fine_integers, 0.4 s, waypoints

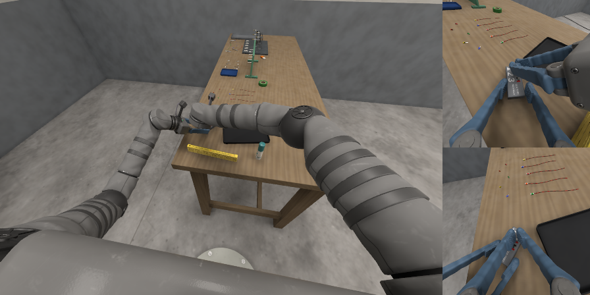R 703 161 41, 71 3 -70, 4 -100 -1, 3. L 668 197 23, 56 -61 -57, -74 -67 -1, 41. Camera 96 12 572, 63 10 -77, 16 -99 0
70322,16146,4145,-28818,-466,-11998,287,66759,19664,2308,22782,-10121,12010,4058

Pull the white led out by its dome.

70324,16143,4619,-28811,-464,-12000,0,66761,19680,2116,22827,-10132,11974,3086
